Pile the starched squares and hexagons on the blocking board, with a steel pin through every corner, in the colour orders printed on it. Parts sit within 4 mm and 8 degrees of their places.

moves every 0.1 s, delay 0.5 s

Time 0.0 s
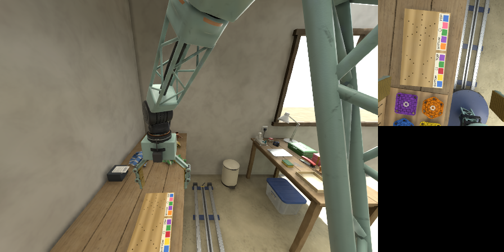C520 R473611358500600500600500500176e526456280

hold
B498500503
B493500511
B487500523
B480500535
B473501546
B467502555
B461504563
B457506570
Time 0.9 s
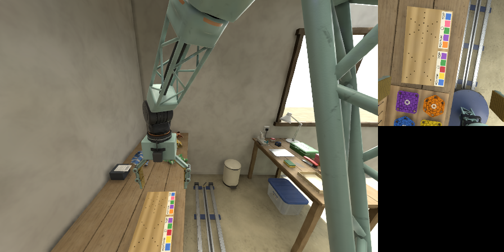C520 R473611358500600500600500500176e526456281

B454509575
B453512578
B453515580
B454517580
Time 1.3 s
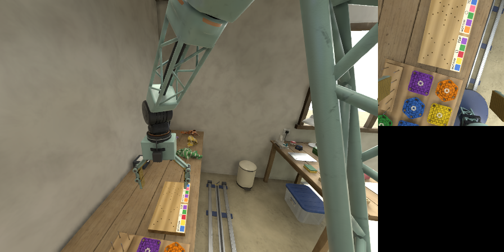C520 R473611358500600500600500500176e527456283

B456519578
B460521574
B464522568
B469521561
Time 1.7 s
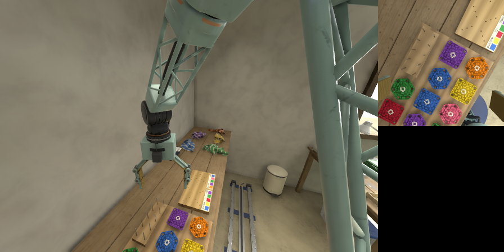C520 R473611358501600500600499500176e528456283

B474519553
B480516544
B486513534
B491509522
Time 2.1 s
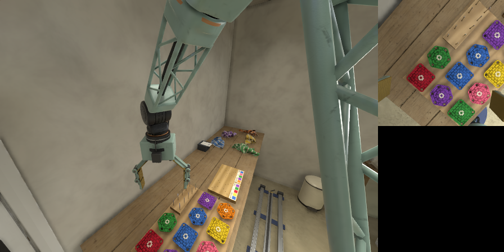C520 R473611358501600501600499501176e528456283

B496504510
hold
hold
hold
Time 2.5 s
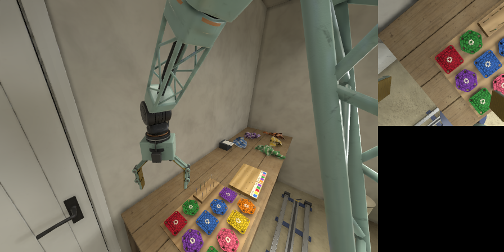C520 R473611358501600501600499501176e527456281

hold
R509505509500498500460
R519510518500495500460
R529516528500493500460
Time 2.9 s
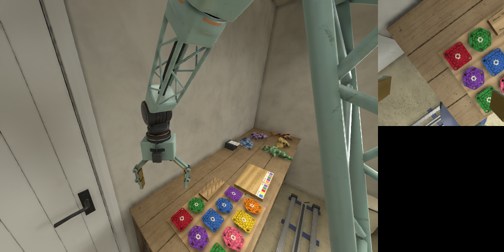C520 R473611358501600500600499500176e526456280

R534518532500492500460
R538520535501491500460
R539521537501491499460
R540520537501491499460
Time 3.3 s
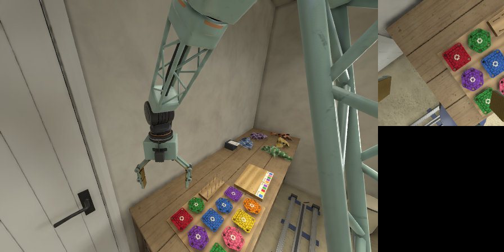C520 R475613361500600500600500503175e526456281

R539521538502491498460
R539521536502491498460
R539521536502491498460
R540522537502491498460
